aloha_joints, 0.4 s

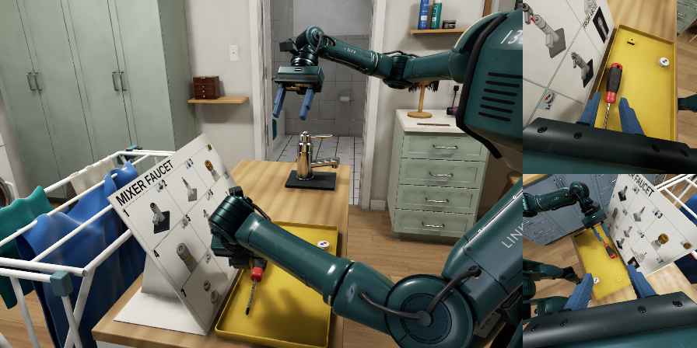R joints 68 60 -54 101 -73 77 -38, 486 -206 326, 15 62 -77, 97 -24 0, 60. L joints 35 17 -34 76 -114 76 -60, 523 50 76, 6 -64 -77, -100 -9 -1, 34. Torso joints 490. Base. Camera 332 667 508, 24 -90 -36, -97 -24 -3
[0.619, 0.298, -0.599, 1.318, -1.993, 1.332, -1.041, 0.30, 1.190, 1.041, -0.939, 1.760, -1.276, 1.346, -0.671, 0.55, 0.490, 0.000, 0.000, 0.000]

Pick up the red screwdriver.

[0.608, 0.256, -0.635, 1.248, -2.015, 1.272, -1.088, 0.30, 1.190, 1.042, -0.939, 1.761, -1.276, 1.345, -0.669, 0.55, 0.490, 0.000, 0.000, 0.000]
